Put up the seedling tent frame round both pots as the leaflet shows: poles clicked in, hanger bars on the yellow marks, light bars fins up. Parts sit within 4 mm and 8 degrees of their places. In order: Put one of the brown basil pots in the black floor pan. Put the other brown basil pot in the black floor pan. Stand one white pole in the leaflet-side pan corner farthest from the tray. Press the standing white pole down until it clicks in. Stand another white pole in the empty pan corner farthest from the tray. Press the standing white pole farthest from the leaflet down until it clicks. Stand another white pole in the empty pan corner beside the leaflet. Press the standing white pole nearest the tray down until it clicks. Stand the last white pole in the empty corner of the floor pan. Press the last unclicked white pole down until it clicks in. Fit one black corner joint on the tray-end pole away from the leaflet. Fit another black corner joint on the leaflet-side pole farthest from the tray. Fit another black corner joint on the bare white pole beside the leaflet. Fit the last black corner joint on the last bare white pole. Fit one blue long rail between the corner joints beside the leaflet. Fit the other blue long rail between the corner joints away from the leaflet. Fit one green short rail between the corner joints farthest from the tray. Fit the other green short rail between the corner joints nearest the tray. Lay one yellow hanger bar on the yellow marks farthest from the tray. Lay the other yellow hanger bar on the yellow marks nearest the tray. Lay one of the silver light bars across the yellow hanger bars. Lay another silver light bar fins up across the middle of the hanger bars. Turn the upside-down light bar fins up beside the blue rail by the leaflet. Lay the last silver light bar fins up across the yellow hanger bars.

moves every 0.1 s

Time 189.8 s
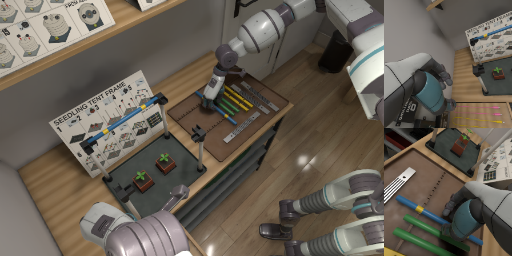C556 R525737450515598515427521435020t522538653i533578654m509579654e628622490 L461641277499600500592501461036t521470654i534414655m509414654e557571177

R500513500
R500515501
R500514501
R500509500
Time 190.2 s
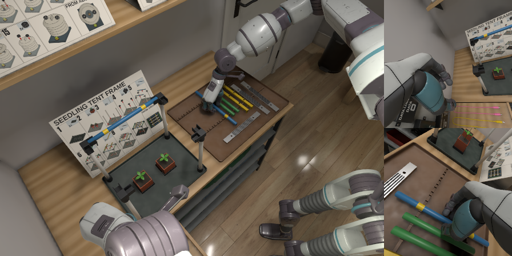C556 R525743450516598515428522435019t522539652i533578654m509579654e625625489 L461641277499600500592501461036t521470654i534414655m509414654e557571177

R501505500
Rt499497501
hold
Rt499498501i500499500m500499500
